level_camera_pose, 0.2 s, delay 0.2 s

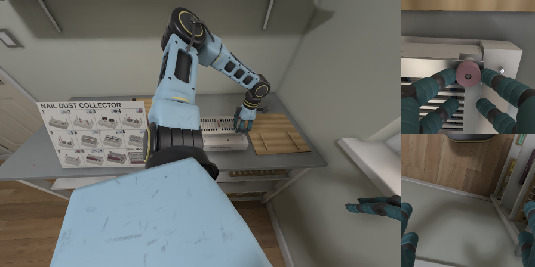R 347 303 8, 0 100 0, -30 0 95, 112, tips 19 -66 131, 19 66 131, -19 66 131, -19 -66 131. L 192 476 453, -8 100 -1, 7 0 -100, 22, tips 19 19 132, 19 -19 132, -19 -18 131, -19 17 131. Base. Head 72 49. Camera 577, 0 75 66, 100 0 0
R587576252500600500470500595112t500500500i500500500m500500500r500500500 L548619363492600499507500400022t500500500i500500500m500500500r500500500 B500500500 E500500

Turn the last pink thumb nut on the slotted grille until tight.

L548619363492600499512500401004t500477488i500535479m500532482r500468482
